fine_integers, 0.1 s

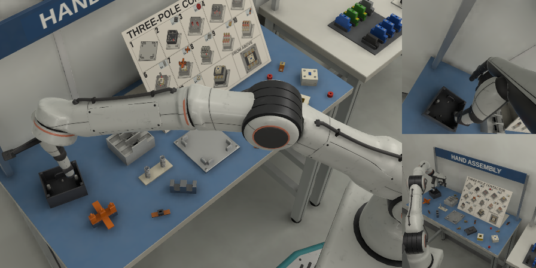R 846 167 89, -3 -4 -100, 81 -59 0, 71, tips 21 4 177, 21 130 178, 9 62 106, -14 57 94, -31 56 84. Base. Camera 198 679 1115, 28 -55 -79, -89 -45 0
84603,16670,8877,27787,14147,-640,7092,2131,358,17703,2132,12972,17828,861,6188,10565,-1397,5708,9387,-3063,5556,8446,0,0,0

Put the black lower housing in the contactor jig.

84255,17423,9181,25475,16540,-2204,7151,2139,323,17704,2138,13030,17825,827,6184,10583,-1405,5725,9439,-3036,5558,8429,-22,3,0
